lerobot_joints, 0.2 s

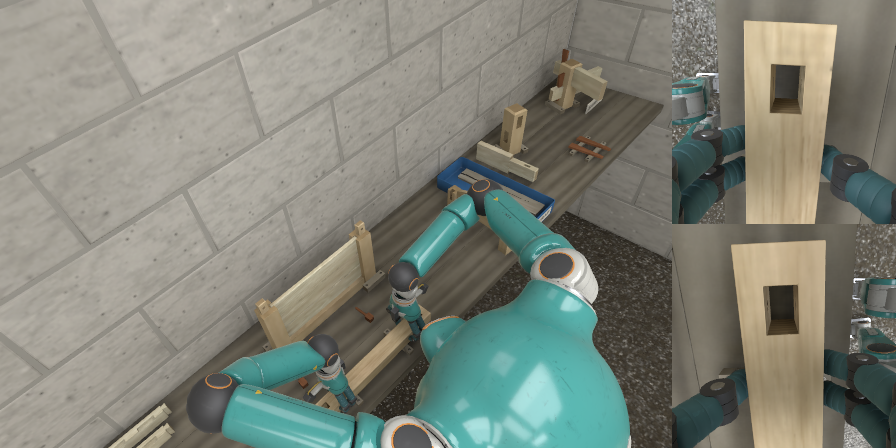R joints 79 48 -81 122 74 -80 -89, 337 -92 61, 0 1 -100, -100 -1 0, 38, tips 0 -27 145, 12 28 146, -12 28 146. L joints 105 59 -116 127 -100 53 89, 336 171 60, 0 0 -100, 100 0 0, 38, tips 0 28 145, 12 -27 146, -12 -27 147. Torso joints 478. Base. Camera -148 396 1219, 58 -39 -72, -67 -73 -14
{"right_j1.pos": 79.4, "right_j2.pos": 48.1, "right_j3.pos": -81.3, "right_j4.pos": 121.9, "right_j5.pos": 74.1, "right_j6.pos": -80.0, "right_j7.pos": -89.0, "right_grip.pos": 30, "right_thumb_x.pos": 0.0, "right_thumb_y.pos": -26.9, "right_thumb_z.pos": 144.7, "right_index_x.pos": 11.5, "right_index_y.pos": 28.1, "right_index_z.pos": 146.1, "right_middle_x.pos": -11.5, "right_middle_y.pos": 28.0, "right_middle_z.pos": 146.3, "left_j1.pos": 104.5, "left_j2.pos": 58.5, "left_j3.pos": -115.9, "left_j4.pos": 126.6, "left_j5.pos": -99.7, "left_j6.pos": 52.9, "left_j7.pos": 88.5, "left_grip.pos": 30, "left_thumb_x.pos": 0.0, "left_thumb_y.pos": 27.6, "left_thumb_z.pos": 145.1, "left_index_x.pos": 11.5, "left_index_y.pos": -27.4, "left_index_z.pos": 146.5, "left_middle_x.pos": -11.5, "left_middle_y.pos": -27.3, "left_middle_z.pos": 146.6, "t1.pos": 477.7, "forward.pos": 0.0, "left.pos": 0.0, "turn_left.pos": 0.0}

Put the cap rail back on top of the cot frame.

{"right_j1.pos": 82.6, "right_j2.pos": 49.8, "right_j3.pos": -78.4, "right_j4.pos": 123.7, "right_j5.pos": 79.2, "right_j6.pos": -82.3, "right_j7.pos": -88.8, "right_grip.pos": 19, "right_thumb_x.pos": 0.0, "right_thumb_y.pos": -2.8, "right_thumb_z.pos": 135.2, "right_index_x.pos": 11.5, "right_index_y.pos": 7.8, "right_index_z.pos": 140.2, "right_middle_x.pos": -11.5, "right_middle_y.pos": 8.1, "right_middle_z.pos": 140.4, "left_j1.pos": 108.5, "left_j2.pos": 61.6, "left_j3.pos": -113.7, "left_j4.pos": 128.7, "left_j5.pos": -93.8, "left_j6.pos": 55.7, "left_j7.pos": 85.6, "left_grip.pos": 18, "left_thumb_x.pos": 0.0, "left_thumb_y.pos": 2.6, "left_thumb_z.pos": 135.2, "left_index_x.pos": 11.5, "left_index_y.pos": -7.2, "left_index_z.pos": 139.7, "left_middle_x.pos": -11.5, "left_middle_y.pos": -5.9, "left_middle_z.pos": 139.8, "t1.pos": 478.0, "forward.pos": 0.0, "left.pos": 0.0, "turn_left.pos": 0.0}
